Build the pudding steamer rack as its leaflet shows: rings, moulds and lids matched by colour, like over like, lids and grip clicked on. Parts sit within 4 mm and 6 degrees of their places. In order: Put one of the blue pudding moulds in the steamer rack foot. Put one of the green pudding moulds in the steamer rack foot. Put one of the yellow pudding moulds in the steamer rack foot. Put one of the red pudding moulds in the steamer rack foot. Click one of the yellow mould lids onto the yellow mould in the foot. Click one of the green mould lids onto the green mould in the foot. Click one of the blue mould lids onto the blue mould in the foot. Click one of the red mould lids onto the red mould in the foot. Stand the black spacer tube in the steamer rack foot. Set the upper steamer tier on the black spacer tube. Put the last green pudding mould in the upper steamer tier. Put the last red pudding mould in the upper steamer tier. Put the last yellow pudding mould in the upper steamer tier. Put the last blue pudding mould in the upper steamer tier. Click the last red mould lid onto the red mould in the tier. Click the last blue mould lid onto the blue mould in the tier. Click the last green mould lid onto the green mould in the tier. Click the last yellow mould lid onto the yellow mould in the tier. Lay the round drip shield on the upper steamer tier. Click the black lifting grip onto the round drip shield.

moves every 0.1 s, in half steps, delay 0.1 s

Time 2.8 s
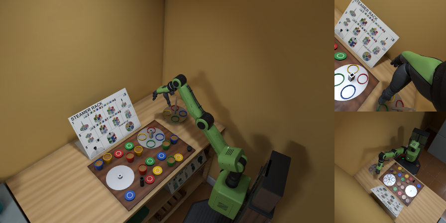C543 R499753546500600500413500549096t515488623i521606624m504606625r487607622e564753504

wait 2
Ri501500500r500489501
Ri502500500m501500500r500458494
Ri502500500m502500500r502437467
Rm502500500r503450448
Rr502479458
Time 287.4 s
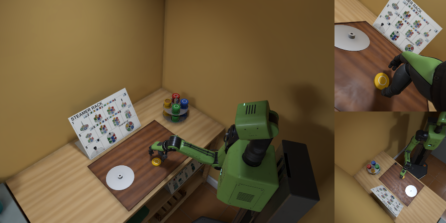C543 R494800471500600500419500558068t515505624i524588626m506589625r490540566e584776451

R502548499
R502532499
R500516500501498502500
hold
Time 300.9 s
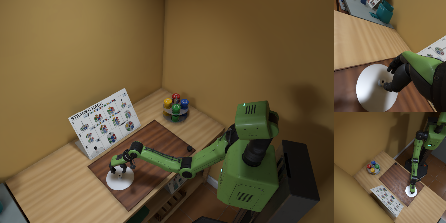C543 R442796442500600500400500509036t515522624i524573625m506573625r490540566e536763430

hold
R500500500
R500500500500500500500
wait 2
R501516502
R501534502500502500500
R501550502
R500552500
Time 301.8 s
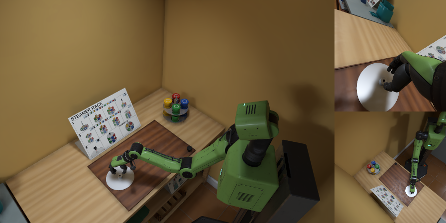C543 R442799442500600500400500509036t515522624i524573625m506573625r490540566e537764430

R500542500
R500528500
hold
R500504500
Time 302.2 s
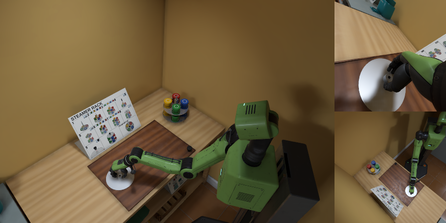C543 R442808442500600500400500510036t515522624i524573625m506573625r490540566e538765430

hold
Rt500508500i500492500m500492500
Rt500511500i500488500m500489500
Rt500511500i500488500m500488500
Rt500502500i500499500m500500499
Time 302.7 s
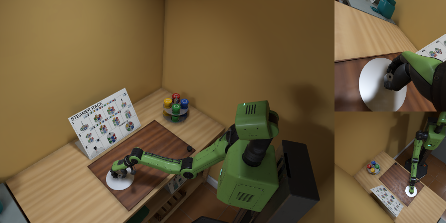C543 R442809442500600500400500510023t515528624i524566626m506566625r490540566e538765430

Rt501509497i499498499m500498498r500500499
Rt502520492i498493496m500493495r500500497
Rt503525490i498489495m500489495
Rt502522491m499488495r500500497
Rt502523491i498486496m499486495r500500497
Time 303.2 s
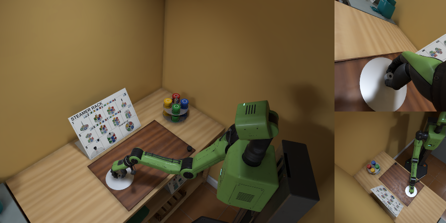C543 R442809442500600500400500510017t516532623i523563625m506565624r490540563e538765430

hold
Ri498487496r500500497
Rt502524491
Rr500501497
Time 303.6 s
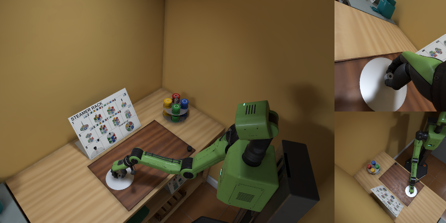C543 R442809442500600500400500510016t516532624i523562625m506564624r490540559e538765430

R500490500
R500472500
R501456512500504500500t501524491r500501499
R506446533500510500500
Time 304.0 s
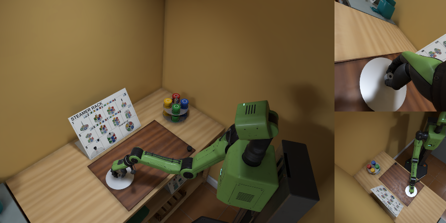C543 R442807442500600500400500510016t516532624i523562625m506564624r490541557e538765430

R512444558500518500500
R518446579500524500500r500501499
R524450591500530500500
R527450594500532500500
